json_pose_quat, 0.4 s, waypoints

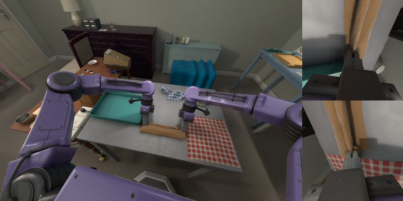R 432 -106 39, -45 -2 -89, 89 4 -45, 3. L 422 126 39, -45 -2 -90, -89 -4 45, 5. Base. Camera 127 18 589, 64 15 -75, 23 -97 0
{"right": {"position": [0.432, -0.106, 0.039], "rotation": [0.158, -0.672, -0.704, 0.167], "gripper": 0.003}, "left": {"position": [0.422, 0.126, 0.039], "rotation": [0.167, 0.703, -0.674, -0.157], "gripper": 0.005}, "base": [0.000, 0.000, 0.000]}

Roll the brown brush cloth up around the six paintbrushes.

{"right": {"position": [0.436, -0.106, 0.033], "rotation": [0.164, -0.671, -0.701, 0.176], "gripper": 0.004}, "left": {"position": [0.426, 0.127, 0.033], "rotation": [0.176, 0.700, -0.671, -0.168]}}
